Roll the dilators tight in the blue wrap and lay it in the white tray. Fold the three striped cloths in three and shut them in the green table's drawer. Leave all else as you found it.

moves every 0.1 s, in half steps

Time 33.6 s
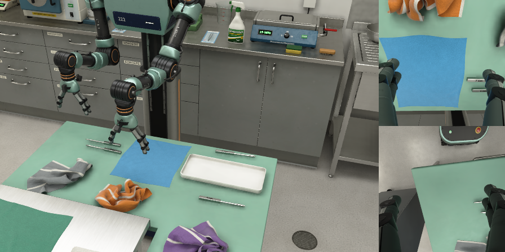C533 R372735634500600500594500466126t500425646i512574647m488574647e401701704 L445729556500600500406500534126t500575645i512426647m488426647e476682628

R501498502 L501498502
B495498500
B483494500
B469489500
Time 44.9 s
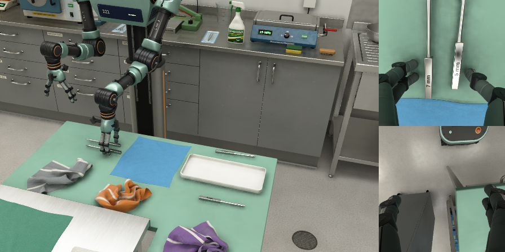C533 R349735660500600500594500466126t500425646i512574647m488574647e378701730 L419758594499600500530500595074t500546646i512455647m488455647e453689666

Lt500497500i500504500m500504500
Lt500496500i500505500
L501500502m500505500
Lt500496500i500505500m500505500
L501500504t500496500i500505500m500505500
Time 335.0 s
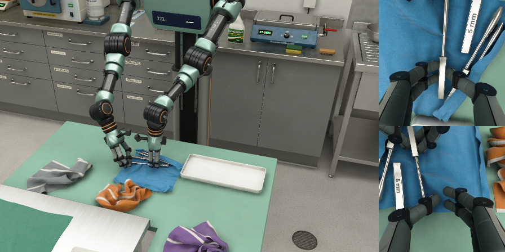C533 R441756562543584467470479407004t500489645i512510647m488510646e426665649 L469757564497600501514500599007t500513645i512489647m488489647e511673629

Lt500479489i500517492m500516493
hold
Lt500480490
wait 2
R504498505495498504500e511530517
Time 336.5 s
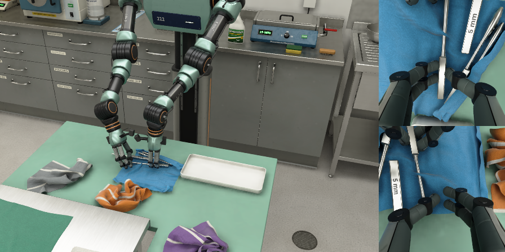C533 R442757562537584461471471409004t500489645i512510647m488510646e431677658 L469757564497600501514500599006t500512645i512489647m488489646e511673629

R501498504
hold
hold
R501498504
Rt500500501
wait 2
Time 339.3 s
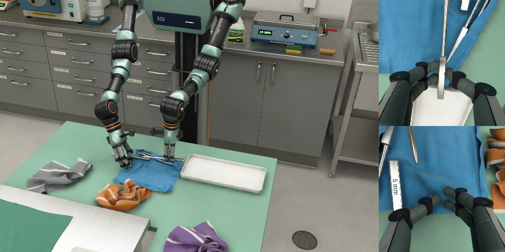C533 R442757562537584461471471409003t500489645i512510647m488510646e431677658 L485748562496600501514500599006t500512645i512489647m488489646e519683635

Rt500497502
L501498502
hold
Rt500493501i500504500m500504500
R501496504t500484501i500512500m500512501 L506496500
R501494504t500481500i500511500m500511500 L515494499500502500500
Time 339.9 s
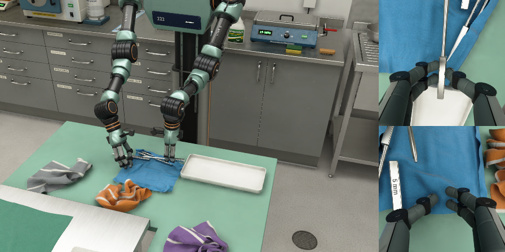C533 R442757562537584461471471409010t500486646i512513647m488513646e431677658 L485748562497600501514500599006t500512645i512489647m488489646e520683635

R500490506t500483500m500508500 L526492495500504500500
R501484508t500487500 L536490493499504498500
R498478507 L551490488499506498500
R498474505t500501500 L564488483499508498500
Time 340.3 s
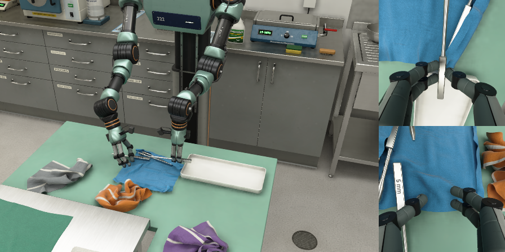C533 R442754563537584461471471409035t500469645i512521647m488521646e432679660 L492747560497600501518500598006t500512645i512489647m488489646e524684634

R495474508501500504500t500507500 L575490479499510498500
R492476512506500504500t500509500 L582496478499510498500
R485480516511502507500 L589500476499508498500
R479486523517504511500 L595504473499508498500
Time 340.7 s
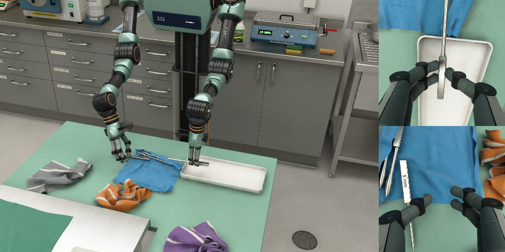C533 R439750565533588466471475408027t500477645i512521647m488521646e433681662 L512746554499600500525500597006t500512645i512489647m488489647e534685631

R474486529518504513500 L592506472499508498500
R470484535518502513500 L581508476499508498500
R465484538520502514500 L558510485497506499500
R463478539522504513500 L540514492497504499500
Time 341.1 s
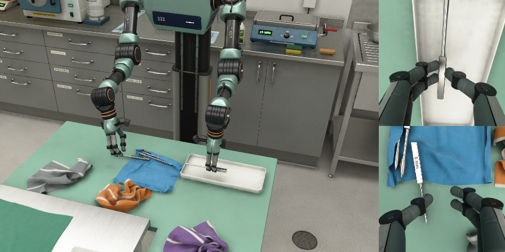C533 R432747572524595478471486405027t500477645i512521647m488521646e433682663 L527749549500600500530500595006t500512645i512489647m488489647e544684628

R464474541523504515500 L522518496
R464472541523504515500 L512518498
R471474536519504512500 L507518502m500517492
R474478529516502509500 L505516502
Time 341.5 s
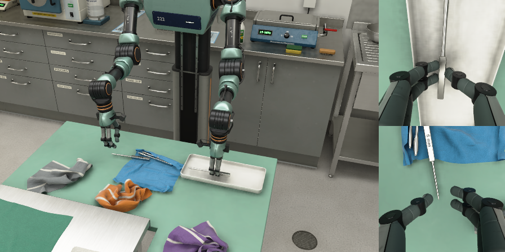C533 R426742579515598491469496405027t500477645i512521647m488521646e433682663 L530753548500600500530500595006t500512645i512489647m488489646e545683627

R482484521511500507500 L501510502
R488488515506500504500 L499504503
L499500503
hold
hold
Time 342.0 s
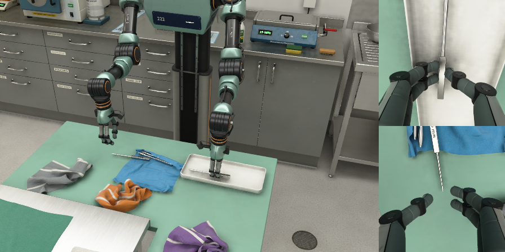C533 R423740582512599496469500405027t500477645i512521647m488521646e433682663 L530755548500600499530500595006t500512645i512489647m488489646e545682626

hold
hold
hold
hold
L499498503
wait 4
L500500504
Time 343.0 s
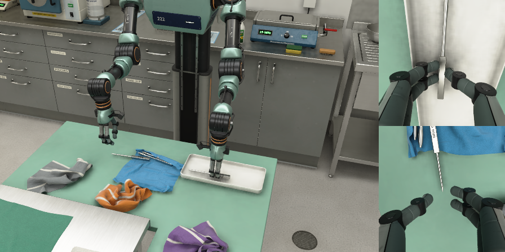C533 R423740582512599496469500405027t500477645i512521647m488521646e433682663 L530756548500600500530500595006t500512645i512489647m488489646e545682626

L500502504
L500504504
L499502503
L500502504
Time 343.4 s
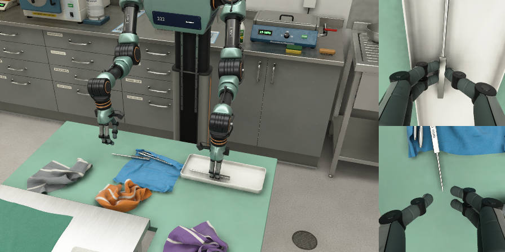C533 R423740582512599496469500405027t500477645i512521647m488521646e433682663 L530757548500600499530501595006t500512645i512489646m488489646e545682626

L500504504
L499496503
hold
hold
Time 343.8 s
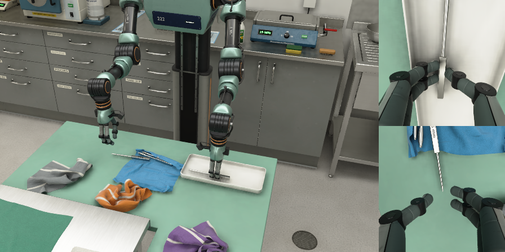C533 R423740582512599496469500405027t500477645i512521647m488521646e433682663 L530757548500600499530501595006t500512645i512489646m488489646e545682626

hold
hold
hold
L500498504t500482492i500515493m500515493
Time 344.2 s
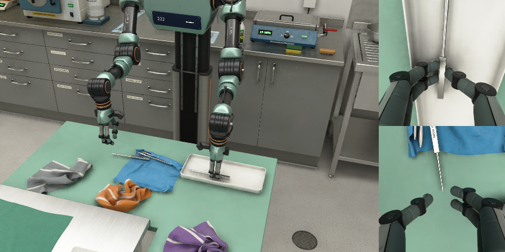C533 R423740582512599496469500405027t500477645i512521647m488521646e433682663 L530757548500600499530501595006t500512645i512489646m488489646e545682626

Lt500492497i500507497m500507497
Lt500501500i500499500m500499500
Lt500502500i500498500m500498500
Lt500503500i500497500m500497500
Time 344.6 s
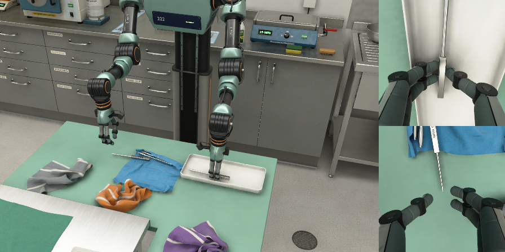C533 R423740582512599496469500405027t500477645i512521647m488521646e433682663 L530757548500600499530501595011t500515645i512487647m488487647e545682626

Lt500503500i500497500m500496500
Lt500503500i500497500
Li500497500m500497500
hold
Lt500501500
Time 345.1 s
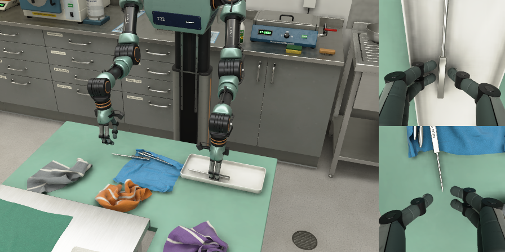C533 R423740582512599496469500405027t500477645i512521647m488521646e433682663 L530757548500600499530500595019t500518646i512483647m488483647e545682626

Li500499500
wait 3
L499488503
L499478503
L500466504
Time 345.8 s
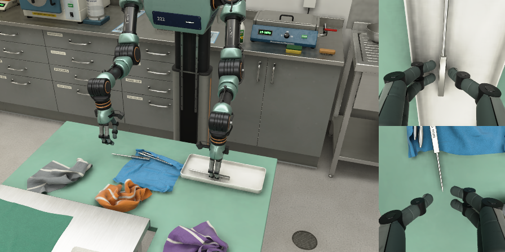C533 R423740582512599496469500405027t500477645i512521647m488521646e433682663 L530755548500600499530501595019t500518646i512483647m488483647e545683626

L494456507
L478456510
L456464514
L425472523
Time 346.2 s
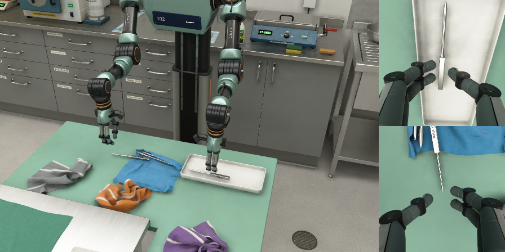C533 R423740582512599496469500405027t500477645i512521647m488521646e433682663 L526747550500600499530501595019t500518646i512483647m488483647e544684628

L400480531
L397488532501498502500
L402494530501496504500
L408498528501496504500
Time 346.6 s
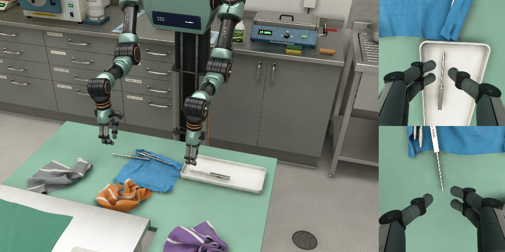C533 R423740582512599496469500405027t500477645i512521647m488521646e433682663 L505744556499600500529501596019t500518646i512483647m488483647e531685632

L408498528501496504500
L410498527501494504500
L410498527501494502500
L412500528501494502500
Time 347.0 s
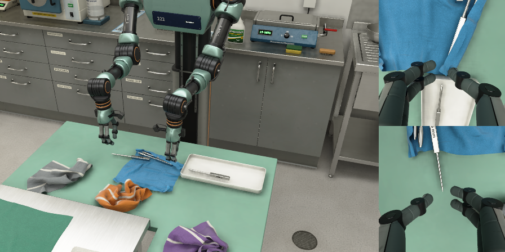C533 R423740582512599496469500405027t500477645i512521647m488521646e433682663 L485745561497600501525500597019t500518646i512483647m488483647e519682634

L420500525501496504500
L435500520501496504500
L451500516
L468498512499498503500
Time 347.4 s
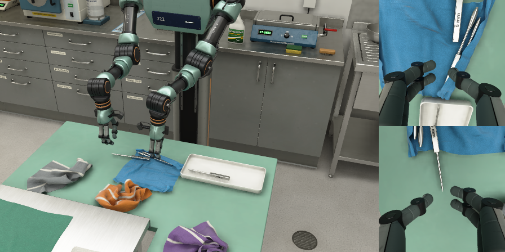C533 R423740582512599496469500405027t500477645i512521647m488521646e433682663 L471745565495600502523499597019t500518646i512483647m488483647e511678634

L482498509
L493498505
hold
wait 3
L503498503
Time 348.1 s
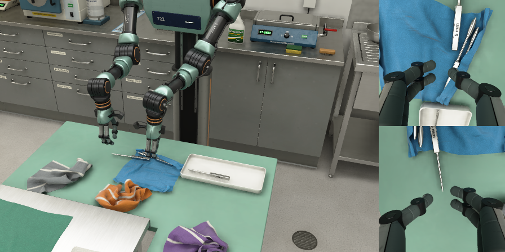C533 R423740582512599496469500405027t500477645i512521647m488521646e433682663 L468745566494600501522500598019t500518646i512483647m488483647e510678634

L505498502
hold
hold
hold
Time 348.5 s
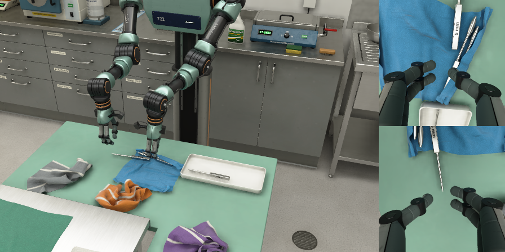C533 R423740582512599496469500405027t500477645i512521647m488521646e433682663 L468745566494600501522500598019t500518646i512483647m488483647e510678635

B499496500
B497484500
B495468500
B493457500
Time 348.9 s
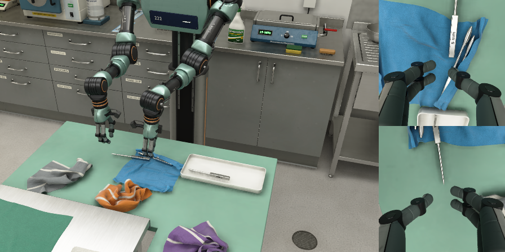C533 R417740585511599496469500405027t500477645i512521647m488521646e427682666 L462745569494600502522500598019t500518646i512483647m488483647e505678638

B492456500
B493464500
B497481500
hold
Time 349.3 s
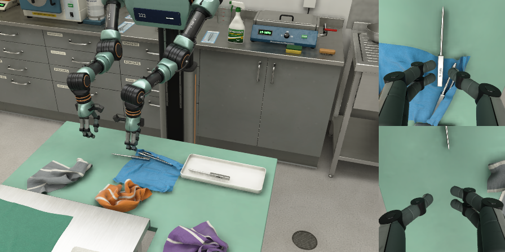C533 R402740594513599495469500405027t500477645i512521647m488521646e414682673 L447745577495600501522500598019t500518646i512483647m488483647e491678645

hold
hold
hold
L487494511499500498500
